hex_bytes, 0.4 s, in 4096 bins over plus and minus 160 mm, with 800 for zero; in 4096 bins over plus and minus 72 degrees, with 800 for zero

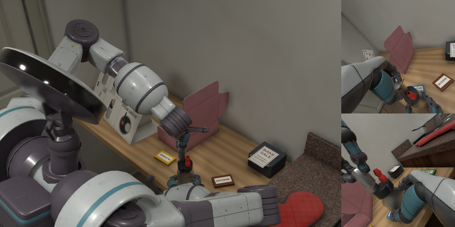R 19 1231 1181, 10 38 92, 99 0 -11, 59, tips 21 16 153, 29 96 155, 6 96 154. L 7 1081 1203, -1 100 1, 2 1 -100, 23, tips 22 -36 153, 34 -81 154, 9 -79 154. Base. Camera 1299, -2 60 80, 100 3 0

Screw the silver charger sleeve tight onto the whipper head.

8008008008008008009FB8008008008008008008008008007EB7FD80D7F57FDCE8ED9800800800800800800800800800800800800
